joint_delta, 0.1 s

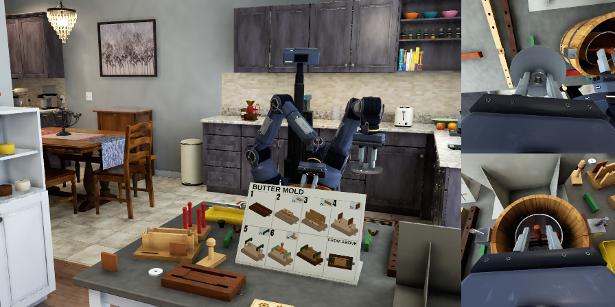R joints -59 52 -18 87 -62 44 98, 545 108 206, 74 -12 -66, -16 -99 0, 34. L joints -1 36 -8 45 -15 97 -26, 568 334 326, 0 -1 -100, -31 -95 0, 33. Torso joints 481. Base. Camera 2261 248 669, -95 -26 -18, -26 97 0

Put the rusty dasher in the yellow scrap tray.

R500500501500501501499466 L500500500499500501500485 B500500500
